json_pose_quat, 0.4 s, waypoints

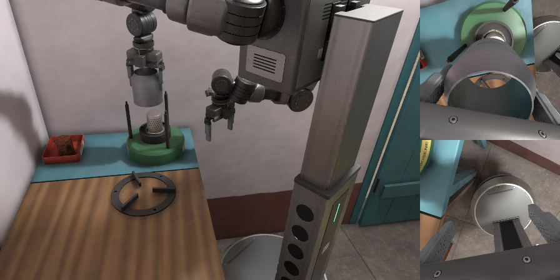R 310 44 96, 0 0 -100, 0 -100 0, 110. L 489 234 291, 0 0 -100, -88 -47 0, 102. Base. Camera -421 845 756, 59 -60 -54, -71 -71 2
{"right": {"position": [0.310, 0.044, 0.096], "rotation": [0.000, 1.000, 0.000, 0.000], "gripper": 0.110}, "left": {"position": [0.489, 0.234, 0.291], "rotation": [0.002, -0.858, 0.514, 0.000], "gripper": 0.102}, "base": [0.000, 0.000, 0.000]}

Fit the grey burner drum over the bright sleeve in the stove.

{"left": {"position": [0.497, 0.212, 0.216], "rotation": [0.001, -0.866, 0.500, -0.001], "gripper": 0.092}}
